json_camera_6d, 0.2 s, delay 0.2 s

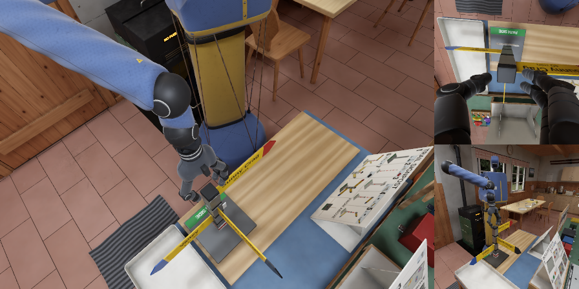R -28 127 805, 20 61 77, 73 -61 29, 60, tips 0 -42 177, 15 40 178, -15 40 178. Base. Camera 1922, -10 -52 -85
{"arm": {"position": [-0.028, 0.127, 0.805], "rotation": [-0.650, -0.507, 0.566, 0.733, -0.613, 0.293], "gripper": 0.060, "thumb": [0.000, -0.042, 0.177], "index": [0.015, 0.040, 0.178], "middle": [-0.015, 0.040, 0.178]}, "base": [0.000, 0.000, 0.000]}

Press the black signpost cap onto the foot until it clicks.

{"arm": {"position": [-0.034, 0.066, 0.813], "rotation": [-0.639, -0.457, 0.619, 0.729, -0.616, 0.297], "gripper": 0.066, "thumb": [0.000, -0.045, 0.177], "index": [0.015, 0.043, 0.178], "middle": [-0.015, 0.043, 0.178]}, "base": [0.000, 0.000, 0.000]}
